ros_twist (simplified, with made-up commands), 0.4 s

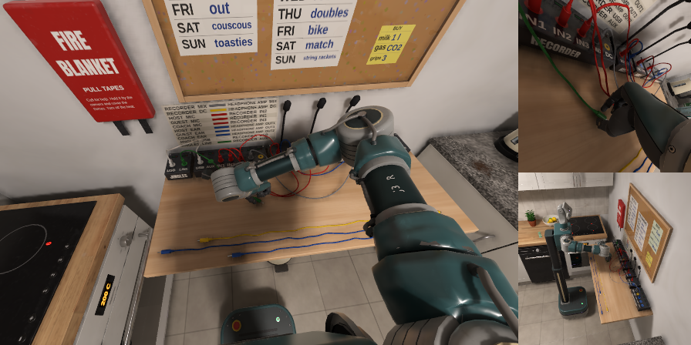R 474 -43 944, -11 -13 -99, 78 -62 0, 6, tips 15 32 124, 15 62 126, 6 44 74, -10 40 66, -21 39 60. Base. Head -7 52. Camera 129 -11 1527, 61 -7 -79, -12 -99 0

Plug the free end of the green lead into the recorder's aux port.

twist: {linear: {x: 0.000, y: 0.001, z: -0.010}, angular: {x: 0.00, y: 0.00, z: 0.00}}
gripper: {position: 0.007}
thumb: {thumb_x: 0.000, thumb_y: 0.000, thumb_z: 0.000}
index: {index_x: 0.000, index_y: 0.000, index_z: 0.000}
middle: {middle_x: 0.000, middle_y: 0.000, middle_z: 0.000}
ring: {ring_x: 0.000, ring_y: 0.000, ring_z: 0.000}
little: {little_x: 0.000, little_y: 0.000, little_z: 0.000}
cmd_vel: {linear: {x: 0.000, y: 0.000}, angular: {z: 0.000}}
head: {pan: 0.00, tilt: 0.00}
